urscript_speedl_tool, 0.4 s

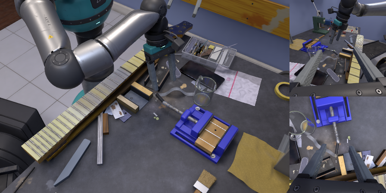R 60 597 549, 16 96 -22, -82 1 -57, 58. L 128 505 801, -32 17 -93, -94 -18 29, 80. Camera 719, 0 77 63, 100 0 0

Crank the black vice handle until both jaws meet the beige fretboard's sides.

speedl(in_tool([0.061, 0.000, -0.071, 0.04, 0.43, -0.21]), a=5) # right
rq_move(32) # right
speedl(in_tool([0.000, 0.000, 0.000, 0.00, 0.00, 0.00]), a=5) # left
rq_move(0) # left
